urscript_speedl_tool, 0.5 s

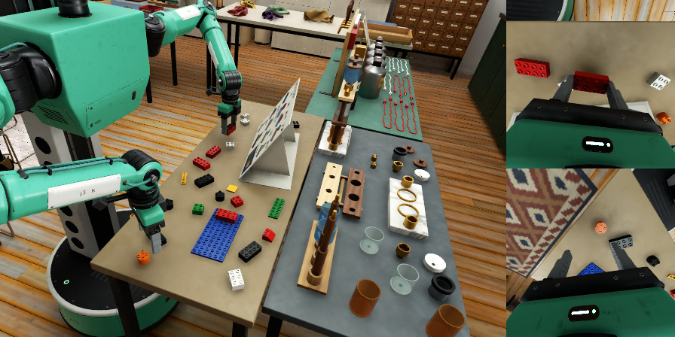R -209 641 558, -1 100 -1, -58 0 82, 77. L -49 695 1228, 0 100 -1, 48 1 88, 62. Base. Camera 1475, 5 59 81, 100 -8 0

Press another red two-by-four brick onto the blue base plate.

speedl(in_tool([0.000, -0.001, 0.000, 0.00, 0.00, 0.00]), a=5) # right
rq_move(76) # right
speedl(in_tool([-0.152, -0.151, -0.016, -0.01, 0.01, -0.71]), a=5) # left
rq_move(133) # left
set_base([0.000, 0.000, 0.000])
